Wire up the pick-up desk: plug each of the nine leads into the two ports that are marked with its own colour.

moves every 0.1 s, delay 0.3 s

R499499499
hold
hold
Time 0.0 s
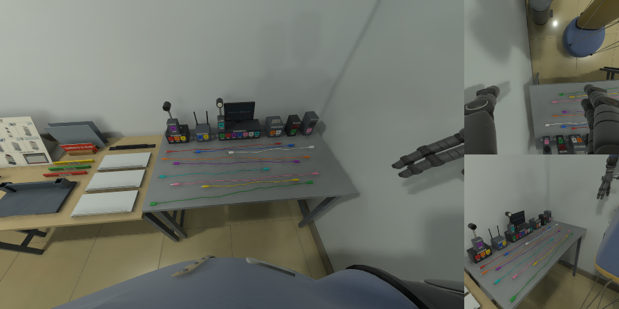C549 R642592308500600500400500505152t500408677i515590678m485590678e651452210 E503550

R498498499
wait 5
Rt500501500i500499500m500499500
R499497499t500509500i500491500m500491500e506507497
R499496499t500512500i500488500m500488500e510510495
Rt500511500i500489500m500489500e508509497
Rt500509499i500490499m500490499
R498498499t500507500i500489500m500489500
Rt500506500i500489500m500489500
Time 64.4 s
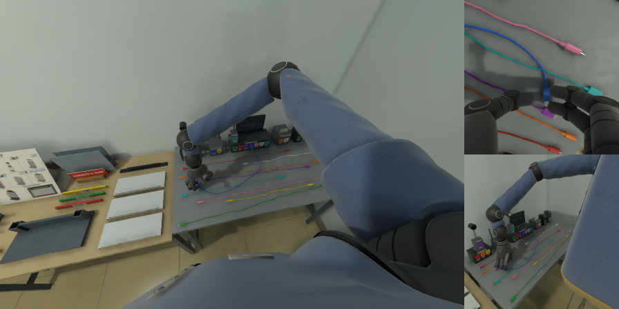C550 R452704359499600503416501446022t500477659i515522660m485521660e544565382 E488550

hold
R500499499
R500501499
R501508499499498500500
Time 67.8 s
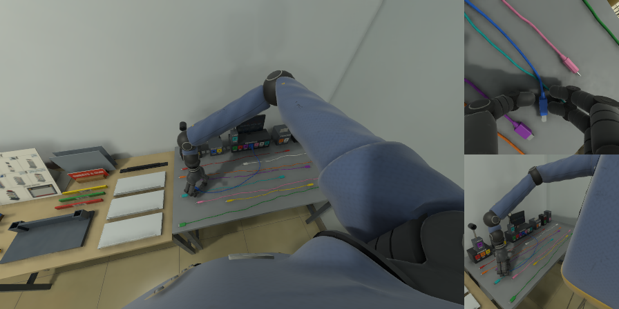C550 R450712353500599483438486422022t500477658i515522660m485521660e542571381 E488550

R503495503
R503495503e503494501
R503495504
R503495504
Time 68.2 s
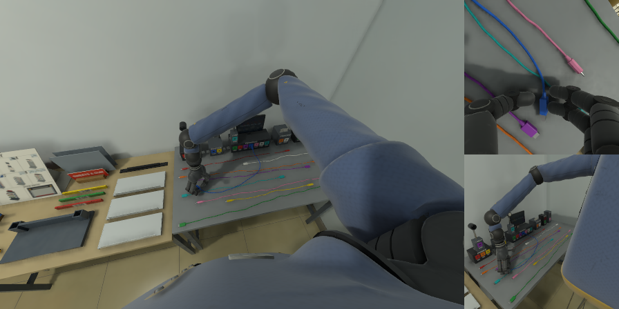C550 R452711355500599483438486422022t500477659i515522660m485521660e544570381 E488550

R503496504
R503497503
R503498503
R503499503
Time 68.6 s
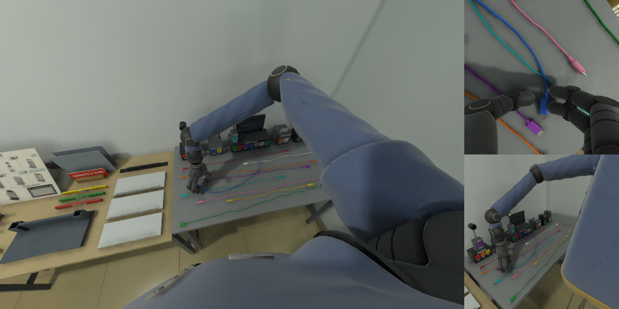C550 R453709357500599483438486422022t500477659i515522660m485521660e546568382 E488550

R502499502
hold
hold
hold
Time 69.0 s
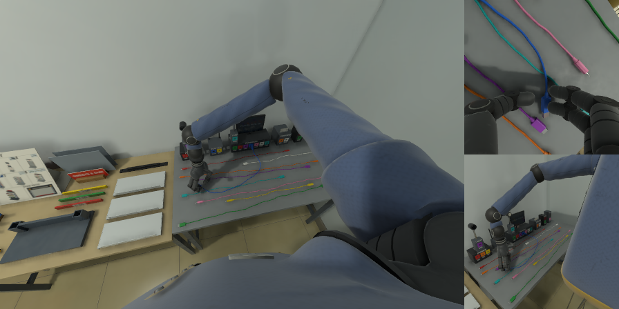C550 R455708359500599483438486422022t500477659i515522660m485521660e547567382 E488550

R500499501503502500500
R500499502507504499500
R499498502510507498500
R497498501512509496500t500504500i500496500m500496500
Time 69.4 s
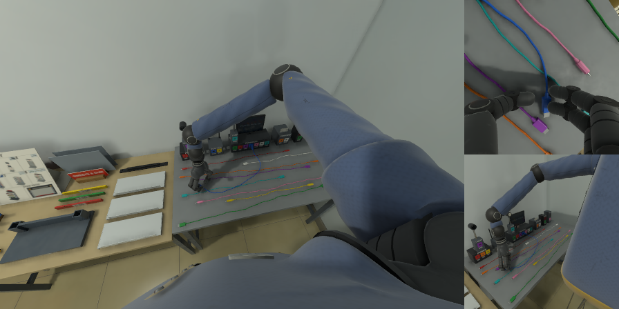C550 R455708359500599483438486422022t500477659i515522660m485521660e547567382 E488550

R496499500512510496500t500505500i500495500m500495500
R494499497511509496500i500495500m500495500
R494499497507507497500t500504500i500495500m500495500
R494499497504505497500t500503500i500495500m500495500
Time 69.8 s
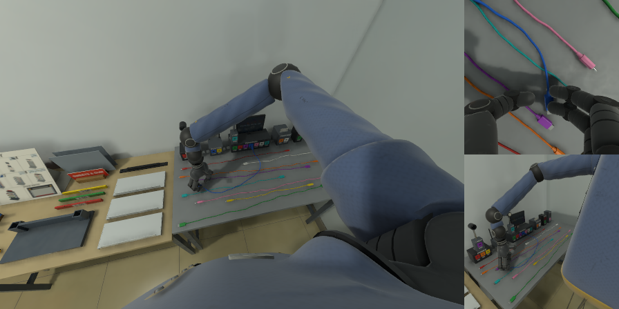C550 R455708361501600495431497427021t500478659i515521660m485521660e544566382 E488550

R496499497t500503500i500495500m500495500
R496499497t500504500i500495500m500495500
R497499497t500504500i500495500m500495500
R497499497500501500500t500504500i500495500m500495500
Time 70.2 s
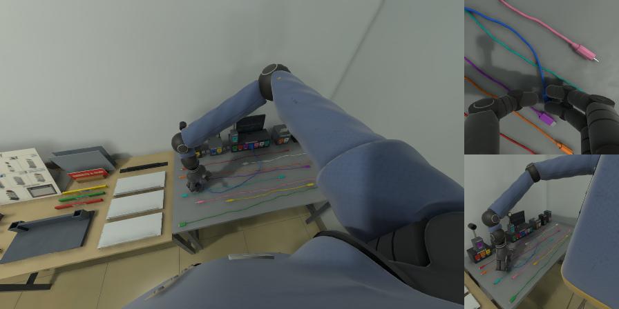C550 R453708361506600505424508436009t500483659i515515660m485515660e536566381 E488550

R497499497t500504500i500496500
R498499497500500500500t500505500
Rt500507496i500494497m500494497
Rt500514490i500488493m500488493
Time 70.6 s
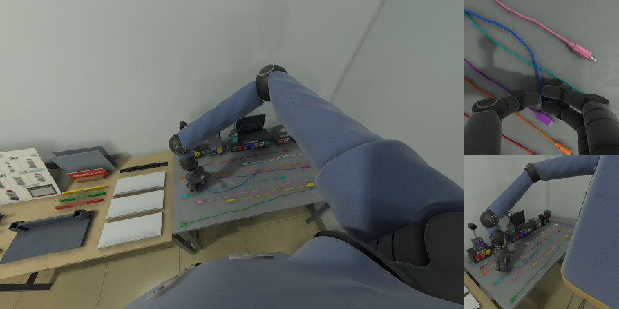C550 R452708360507600506423509436000t500487659i515509660m485509660e534567381 E488550

R499499499t500518485i500484489m500483489
Rt500513491i500489494m500489494
Rt500509494i500493496m500493496
R500500499500499502500t500509495
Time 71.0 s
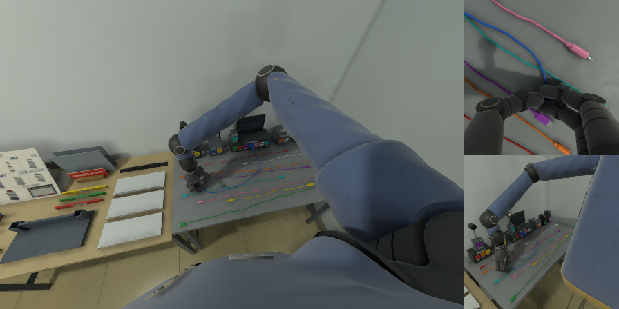C550 R452708359507600505423509436000t500493657i515504658m485504659e534567381 E488550

R500501499499499504500t500508495i500494497m500494497
R500501499498499506500e520503502
R499501499497498507500t500508495m500495497
R499500498497496507500t500507496i500495497m500495497
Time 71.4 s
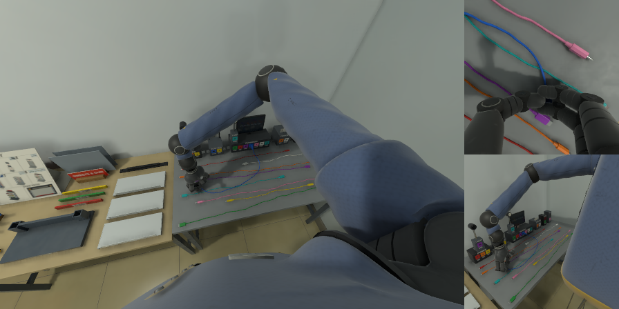C550 R451708359506600505424508436000t500494656i515503657m485503658e535567381 E488550

R498500497497495507500
R497498497498495505500t500502498i500499499m500499499
R497498497499496502500t500495501i500507501m500507501
R496498496500496500500t500490502i500512502m500512502
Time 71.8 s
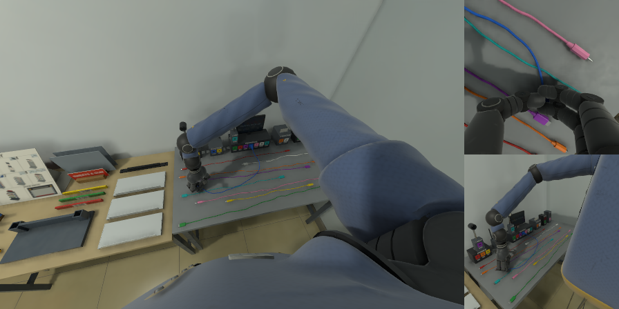C550 R451710359497600502425499433000t500494656i515503658m485503658e543569382 E488550

R496499496501495500500t500490502
R497499496501496499500
R498499497501497499500t500495501
R497498497501499498500
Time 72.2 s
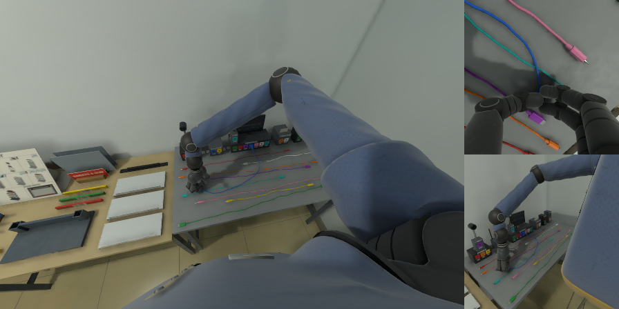C550 R450709358493600500430495429000t500490657i515508659m485508659e546569382 E488550

R497499497501499496500t500497501m500501500
R497499496501500494500
R497500497502500492500t500499500
R497500498502500490500t500501500
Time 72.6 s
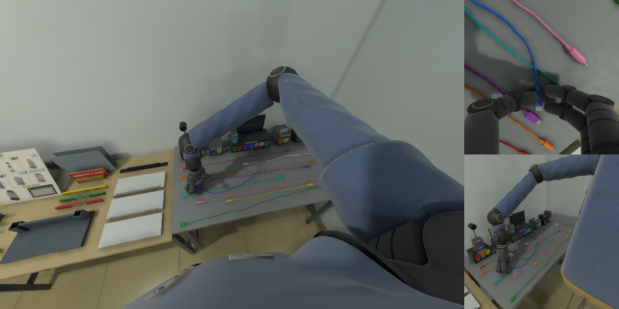C550 R449709357494600501433497426010t500482658i515515660m485515660e544568382 E488550

R497500499502501487500e457495493
R498500500501501486500
R497500499501501486500t500501500
R499500499501501491500
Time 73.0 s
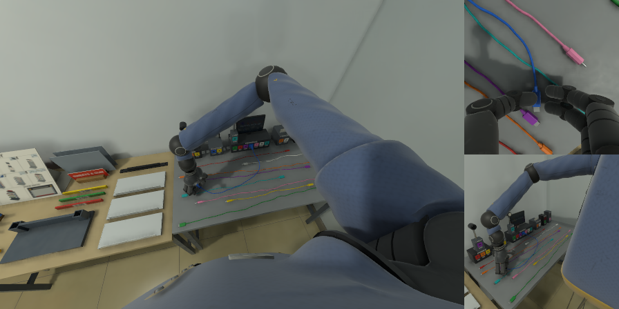C550 R448709356505600503433505426012t500481659i515515660m485516660e532567380 E488550

hold
hold
hold
hold
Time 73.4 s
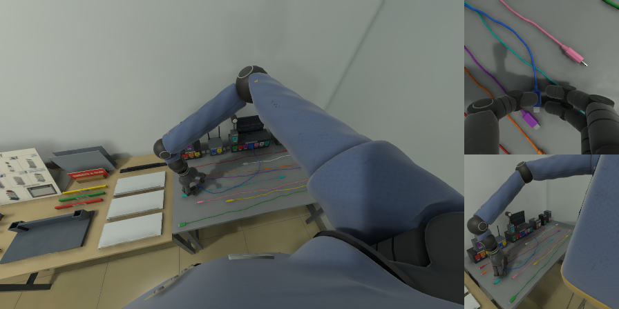C550 R448709356521598503434517427011t500483658i515515660m485516660e517566377 E488550

hold
Rt500500501
R499499499500499500500
R500499499500496500500
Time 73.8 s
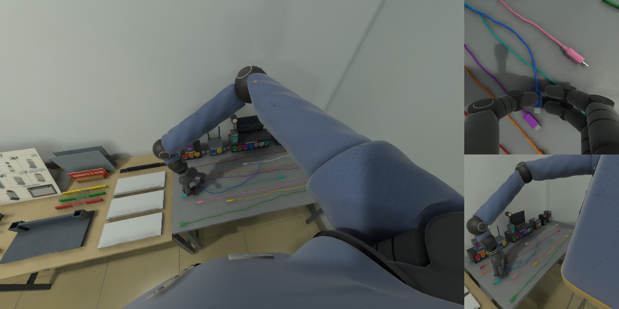C550 R448709356522598504434517427010t500483658i515515660m485516660e516566377 E488550

R500499499500494500500
R501500499500493500500
R502500500500493500500
R502500501500494500500
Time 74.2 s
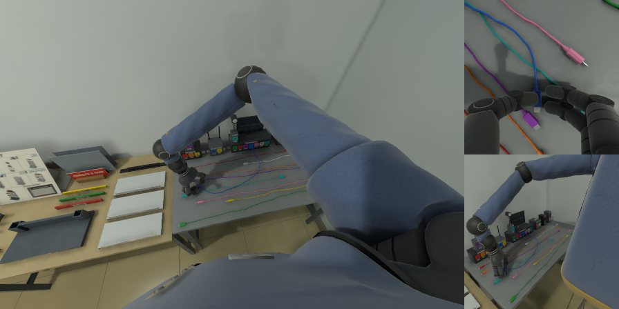C550 R449709356522598504436517425010t500483659i515515660m485516660e516566377 E488550

R502500502500495500500
R502500502499496502500
R503501502498498504500
R503502502498499505500t500498501
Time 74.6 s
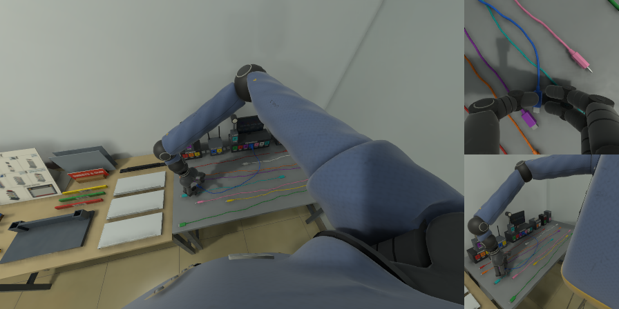C550 R449709357521598506443517419010t500484658i515515660m485516660e516565377 E488550

R503502501498499507500
R503502501497500509500e533502507
R503503500496500510500t500496503
R503503499497500509500
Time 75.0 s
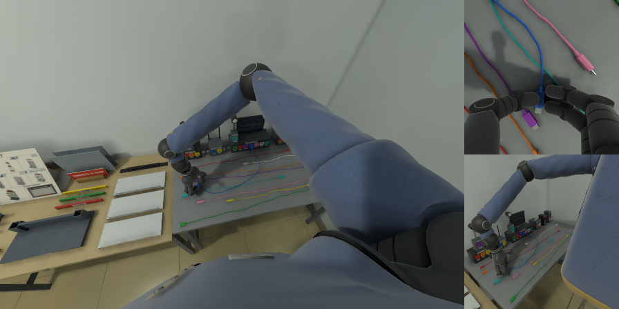C550 R450710358516599505446513417008t500485657i515515660m485516660e522565379 E488550

R502504499498501507500t500495505
R501504498498501504500
R500503498t500494506
Rt500494506
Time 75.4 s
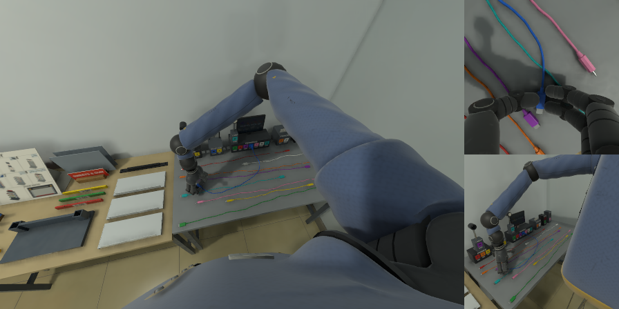C550 R450710358504600501445503416008t500485656i515515660m485516660e534565381 E488550

R500504499500500500500t500493507
hold
hold
R501504499t500489508i500503500m500502500
